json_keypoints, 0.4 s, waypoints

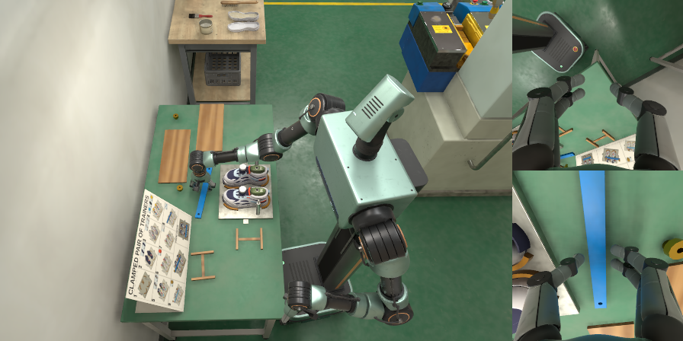R 537 -359 891, 0 0 -100, 95 -32 0, 38, tips 0 -28 145, 12 27 147, -12 27 147. L 284 282 1032, 0 0 -100, 74 68 0, 36, tips 0 27 146, 12 -26 147, -12 -26 146. Base. Camera 479 488 2323, -12 -53 -84, -98 20 2
{"right": {"points": [536.8, -359.8, 1011.0, 509.8, -350.2, 890.9, 564.5, -368.5, 891.0], "thumb": [0.0, -27.8, 145.2], "index": [11.5, 26.7, 146.6], "middle": [-11.5, 27.1, 146.8]}, "left": {"points": [283.6, 282.6, 1152.1, 304.6, 301.1, 1032.1, 263.2, 263.2, 1032.1], "thumb": [0.0, 26.9, 145.8], "index": [11.5, -26.4, 146.6], "middle": [-11.5, -26.3, 146.3]}, "base": [0.0, 0.0, 0.000]}

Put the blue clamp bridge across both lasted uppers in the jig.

{"right": {"points": [537.9, -358.7, 995.1, 509.9, -349.8, 875.2, 564.3, -368.1, 874.9], "thumb": [0.0, -27.1, 145.2], "index": [11.5, 26.9, 146.6], "middle": [-11.5, 26.6, 146.8]}, "left": {"points": [283.7, 283.1, 1152.0, 305.0, 301.4, 1031.9, 263.1, 263.1, 1032.1], "thumb": [0.0, 26.9, 145.9], "index": [11.5, -27.0, 147.1], "middle": [-11.5, -27.2, 146.2]}, "base": [-0.2, -0.8, 0.000]}
